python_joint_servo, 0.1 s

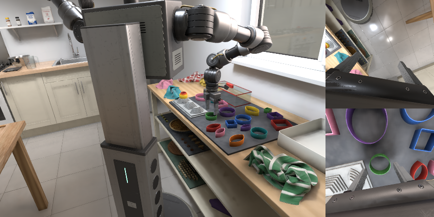R joints 74 37 -114 114 -62 -25 30, 386 -252 66, 0 1 -100, -73 -68 -1, 76. L joints -7 132 11 112 -73 38 125, 380 507 499, 0 0 -100, 0 100 0, 110. Torso joints 850. Base. Camera -730 -452 589, 83 38 -40, 39 -92 -8
right.servo_j([1.290, 0.648, -1.998, 1.983, -1.085, -0.436, 0.521])
right.gripper.move(0.076)
left.servo_j([-0.125, 2.297, 0.184, 1.958, -1.266, 0.662, 2.180])
left.gripper.move(0.110)
torso.move(0.850)
base.move(0.000, 0.000, 0.000)

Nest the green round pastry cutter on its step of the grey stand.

right.servo_j([1.270, 0.641, -1.999, 1.958, -1.069, -0.445, 0.503])
left.servo_j([-0.126, 2.297, 0.184, 1.957, -1.266, 0.663, 2.180])
